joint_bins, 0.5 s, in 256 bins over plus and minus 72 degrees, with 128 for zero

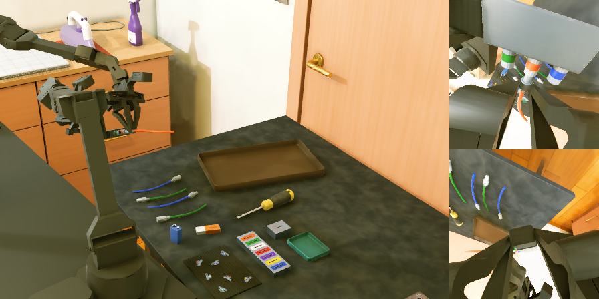R joints 78 24 81 -37 76 58, 277 -34 964, 58 -10 -81, -38 85 -37, 27. L joints 50 35 65 41 56 -34, 362 -67 968, -14 -68 -72, 90 22 -38, 13. Camera -416 -1369 1751, 57 66 -49, 76 -65 2

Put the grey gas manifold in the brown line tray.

128 128 128 128 128 127 66 132 119 143 115 110 134 10
